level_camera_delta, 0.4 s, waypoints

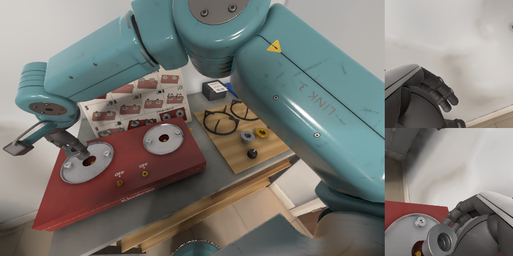R -338 305 217, 0 100 0, -93 0 36, 49, tips 15 15 124, 24 78 125, 7 79 125. L -651 269 122, 0 100 0, 65 0 -76, 22, tips 15 -28 124, 23 -65 125, 7 -65 125. Base. Head -23 46. Camera 1276, 0 72 70, 100 0 0

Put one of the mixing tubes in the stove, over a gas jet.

R499526500500500499485t501514498i499494499m500492498 L500500500500500500501t500500500i500500500m500500500 B500500500 E501500
